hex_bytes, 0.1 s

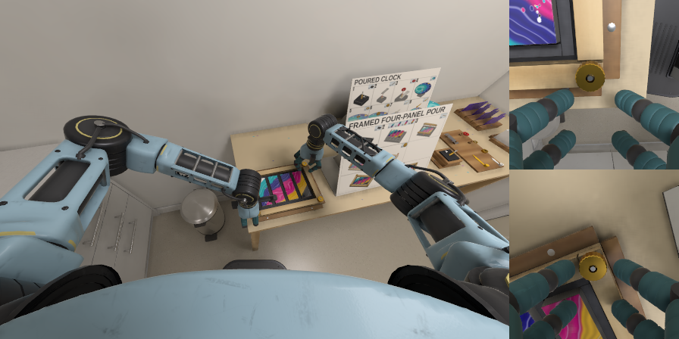R 216 604 403, 0 100 -1, 99 0 -16, 28, tips 19 -22 131, 19 22 131, -19 22 131, -19 -22 131. L -23 604 193, -2 100 -1, 17 0 -99, 30, tips 19 23 131, 19 -23 131, -19 -23 131, -19 23 131. Base. Head 0 57. Camera 647, 0 84 54, 100 0 0

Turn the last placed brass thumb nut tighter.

800800800800800800BFD80080080080080080080080080080080080082D7F87FE800800800BAB800800800800800800800800800800800800800800800800800
